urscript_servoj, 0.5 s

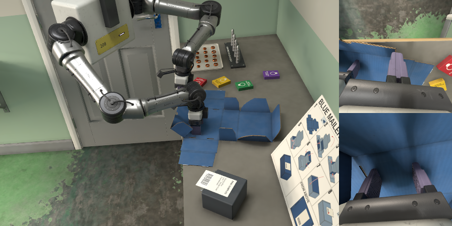R joints 56 15 -70 76 56 -90 30, 562 -52 835, 0 0 -100, -42 91 0, 64. L joints 80 26 -100 109 83 -77 109, 420 46 910, -11 -5 -99, -42 91 0, 0. Torso joints 360. Base. Camera 1242 -996 1776, -53 61 -59, 80 59 -11
servoj([0.9826, 0.2598, -1.2247, 1.3190, 0.9814, -1.5790, 0.5232]) # right
rq_move(81) # right
servoj([1.3928, 0.4495, -1.7535, 1.9044, 1.4447, -1.3454, 1.9004]) # left
rq_move(255) # left
set_torso([0.360])
set_base([0.000, 0.000, 0.0000])

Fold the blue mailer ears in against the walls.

servoj([0.9741, 0.2603, -1.2292, 1.3104, 0.9761, -1.5661, 0.5181]) # right
servoj([1.3532, 0.4764, -1.6820, 1.6342, 1.6641, -1.3764, 1.5589]) # left
set_torso([0.359])
